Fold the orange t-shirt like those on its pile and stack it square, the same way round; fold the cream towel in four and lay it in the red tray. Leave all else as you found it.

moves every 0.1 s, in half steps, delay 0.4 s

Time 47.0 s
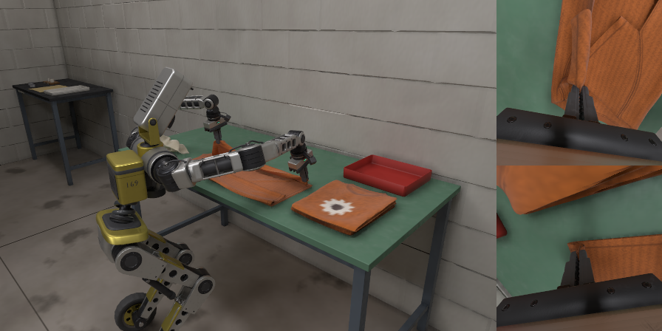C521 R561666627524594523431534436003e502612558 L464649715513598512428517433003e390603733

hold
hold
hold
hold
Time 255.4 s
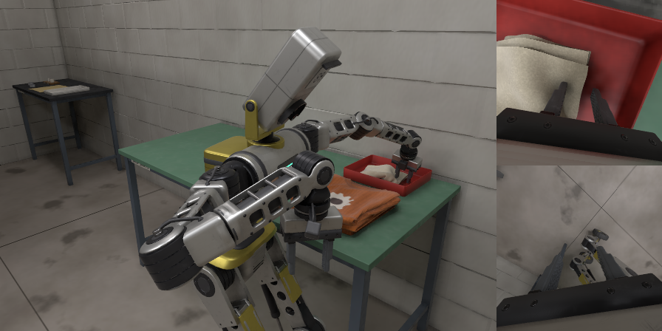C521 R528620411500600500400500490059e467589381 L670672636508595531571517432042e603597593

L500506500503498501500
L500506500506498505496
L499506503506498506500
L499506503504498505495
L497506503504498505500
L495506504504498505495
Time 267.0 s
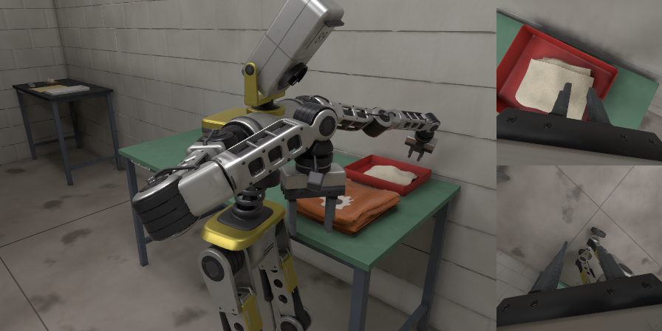C521 R528598411500600500400500490059e467567381 L678646635506585552584524451028e612588574

L490506503491506497500
L492502501490508495500
L494494495489508493500
L499486490491510490500
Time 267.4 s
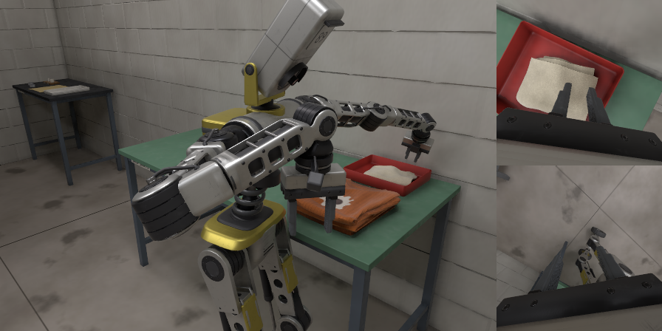C521 R528598411500600500400500490059e467567381 L676649637506588548583522449028e610585580

L500480487492510488500
L502476487494510487500
L505474488496510487500
L505476490496508489500
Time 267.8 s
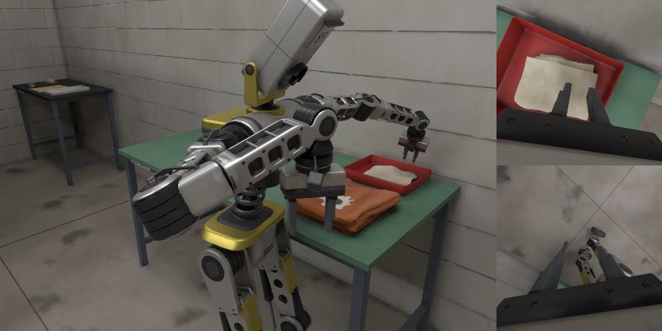C521 R528598411500600500400500490059e467567381 L675648637512590541581515443028e603578591

L502480493498506492500
L501488496
L501496497499500498500
hold
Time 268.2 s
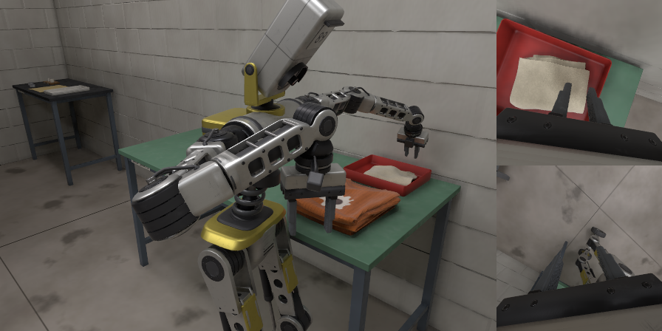C521 R528598411500600500400500490059e467567381 L675643634524590536577505437028e595574601

hold
hold
hold
hold
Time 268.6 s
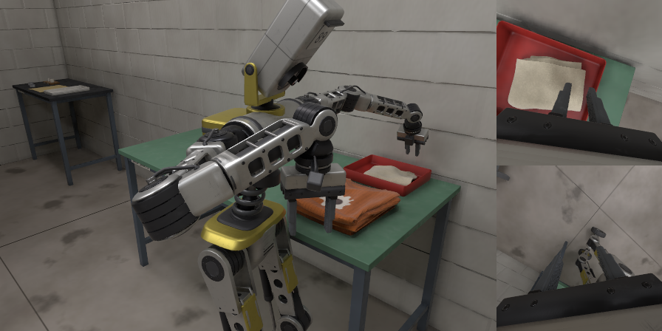C521 R528598411500600500400500490059e467567381 L676641633527590535576502435028e592573604

R500504500
R500508500e500508500 L500498500e499508503
R500514500e500516500 Le495514504
R500520500e502522499 Le495520504
R500524500e500526500 Le495524504
R500530500e500530500 Le493528504
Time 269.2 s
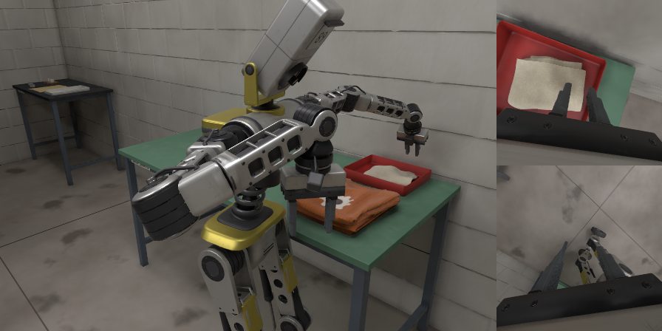C521 R528598411500600500400500490059e467567381 L675641634527590535576502435028e592573604

R500534500e500534500 Le493532504
R500538500e500538500 Le495536504
R500540500e500542500 Le495538504
R500540500e500542500 Le497538503
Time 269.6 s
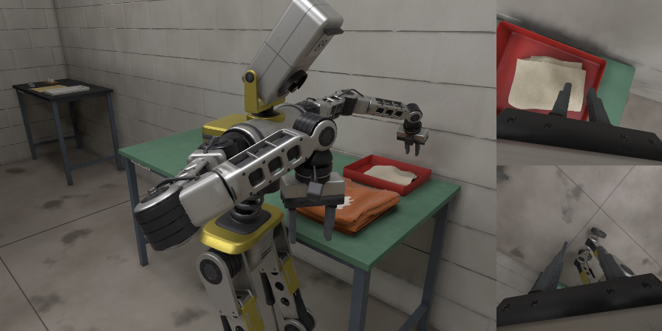C521 R528603411500600500400500490059e467571381 L675641634527590535576502436028e591577604

R500542500e500542500 Le498538501
R500544500e500542500 Le500538500
R500542500e500540500 Le500538500
R500540500e500540500 Le502538499
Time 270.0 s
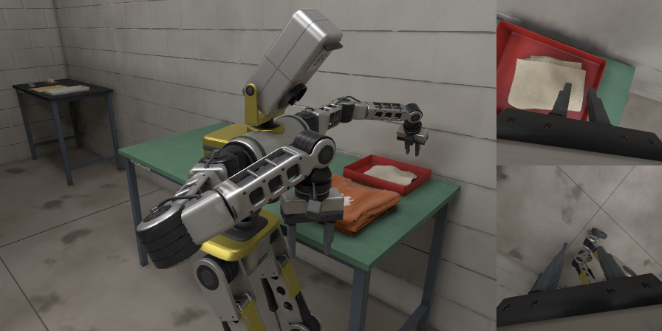C521 R528611411500600500400500490059e467579381 L675641634527590535576502435028e589585605

R500538500e500540500 Le503538497
R500536500e500540500 Le505538496
R500532500e500534500 Le505532496
R500528500e500528500 Le503526497
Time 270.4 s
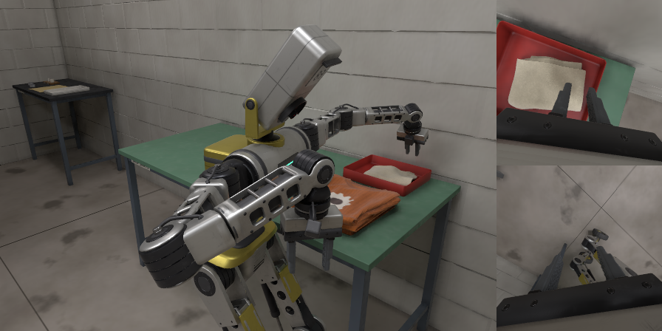C521 R528621411500600500400500490059e467588381 L675641633527590535576502435028e589593606

R500522500e500522500 L500502500e503520497
R500516500e500518500 Le503514497
R500510500
R500506500
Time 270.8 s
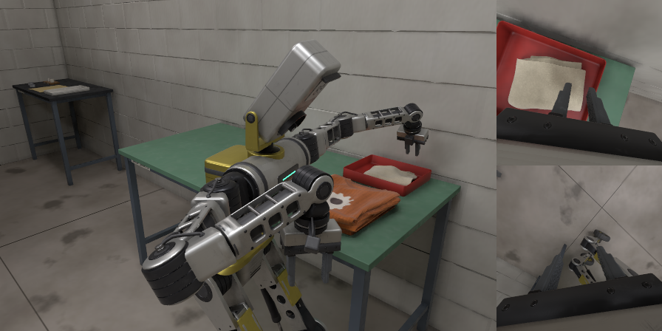C521 R528628411500600500400500490059e467596381 L676641633527590535576502435028e590601605

R500504500
hold
hold
hold
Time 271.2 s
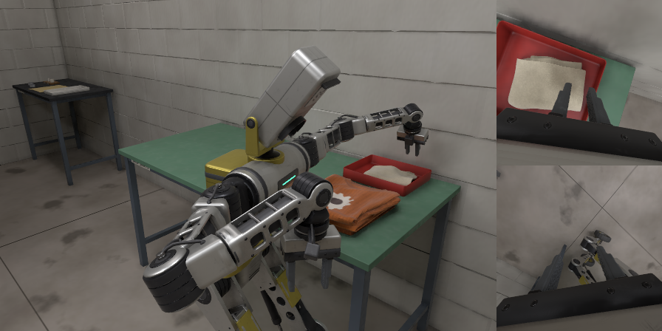C521 R528631411500600500400500490059e467600381 L676641633527590535576502435028e590604605

L501524502497500499509
L503546501497498497517
L503558503496498495500
L503556501494498495508
L502554499494498495500
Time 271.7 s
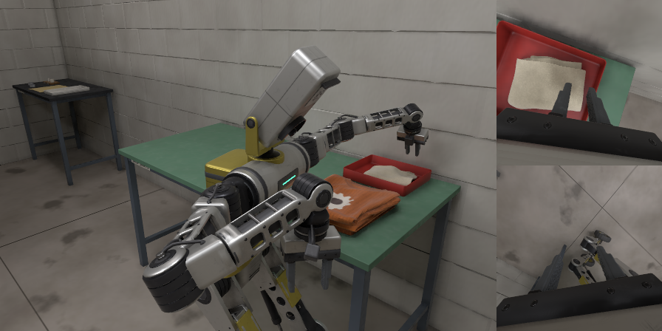C521 R528631411500600500400500490059e467600381 L676641633527590535576502435028e590604605

L502554499496498495500
L500556500
L500552500
L500532500
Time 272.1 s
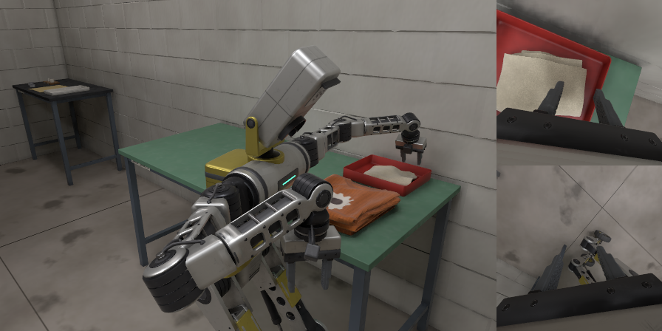C521 R528631411500600500400500490059e467600381 L676652634529590533577498436053e589605606

hold
hold
hold
L502512499
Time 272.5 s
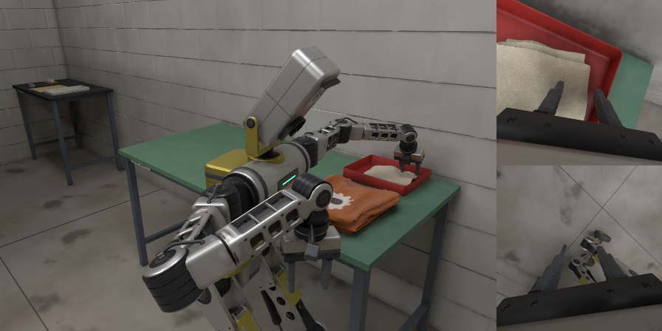C521 R528631411500600500400500490059e467600381 L676663634530590532578496437053e589605606

L500524500501500502500
L500526500
L500520500
L499514498
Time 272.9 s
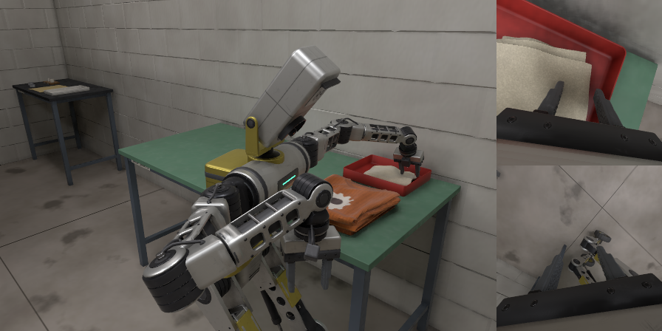C521 R528631411500600500400500490059e467600381 L676665634530590531578496437053e589606606

L500512500
hold
hold
hold
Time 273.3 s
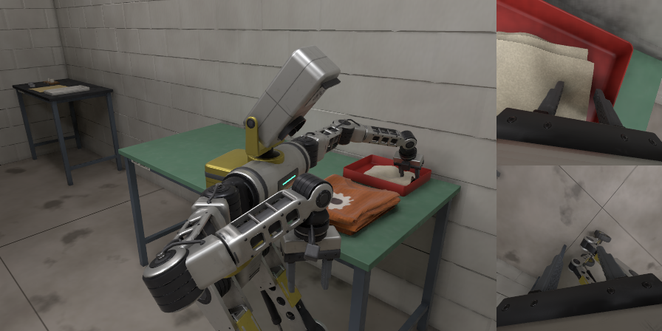C521 R528631411500600500400500490059e467600381 L676669634530590532578496437053e590606605

L501508502504496505496
L499510503508492512492
L497510505511490515500
L497510505511490515495
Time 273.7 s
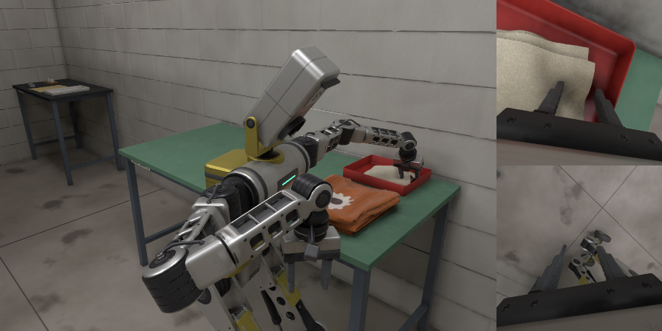C521 R528631411500600500400500490059e467600381 L676670634530590532578497437053e590606605

L495510506511490515500
L497508503509492514497
L495508504507494510500
L495506504504496507495
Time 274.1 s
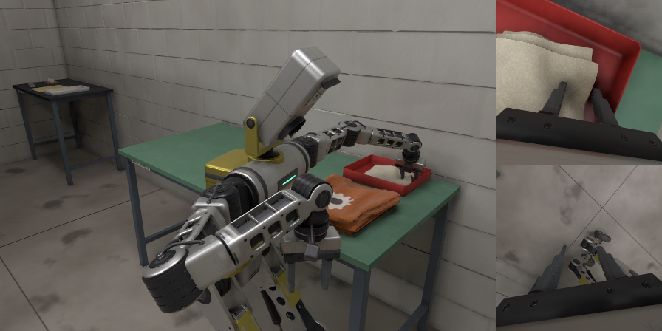C521 R528631411500600500400500490059e467600381 L676671635520590539581507442040e595606601

L495506506504496505500
L497506503504496505497
L495506504504496507500
L495506504504496507495
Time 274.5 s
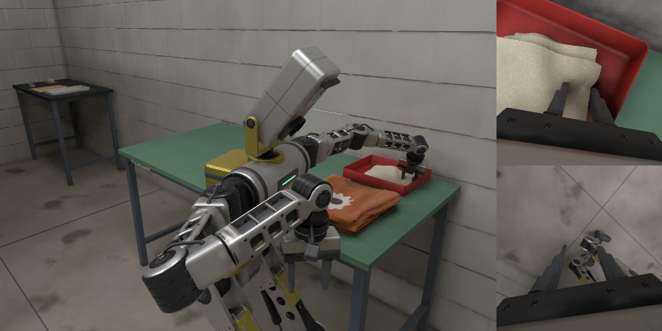C521 R528631411500600500400500490059e467600381 L675671635510588546583518447032e600608595

L495504504504496507500
L495506504504496507496
L495506504504496507500
L495506504504496505495
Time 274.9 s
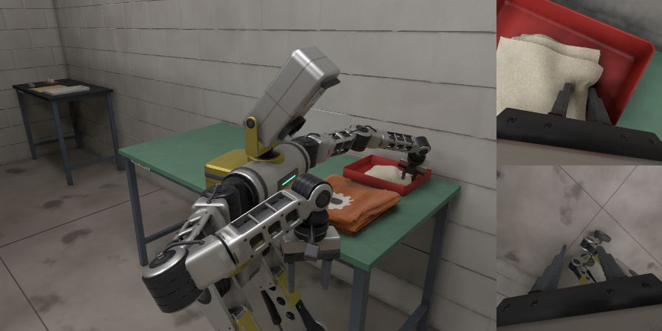C521 R528631411500600500400500490059e467600381 L674671636505587549583523450025e603608593

L495504504
L495504504501498502495
L495504504
L495506504
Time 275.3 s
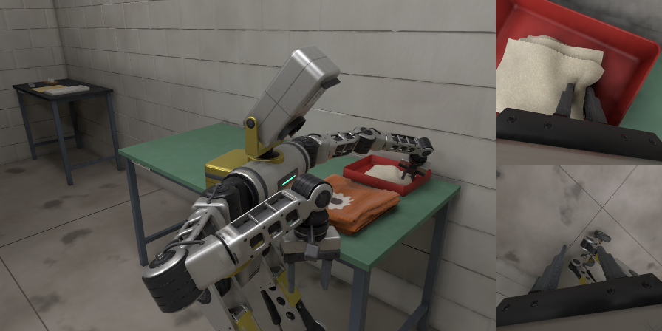C521 R528631411500600500400500490059e467600381 L674671636500585552583529453017e605610589

L495504504498500501493
L497504503498500501493
L499506503500500500494
L500506500501500502494
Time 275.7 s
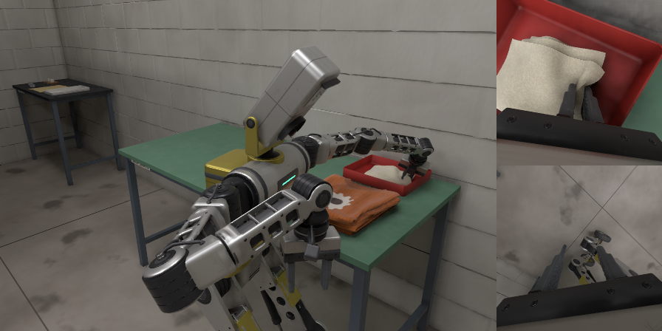C521 R528631411500600500400500490059e467600381 L673671637499585553583530454014e606610588

L500506500499500503494
L500506500498500501500
hold
hold
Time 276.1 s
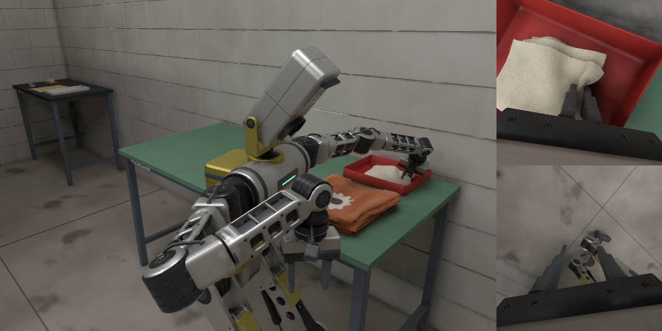C521 R528631411500600500400500490059e467600381 L673671637499585553584530454011e605610589

L499492498
L501478496
L502470493
L504466492
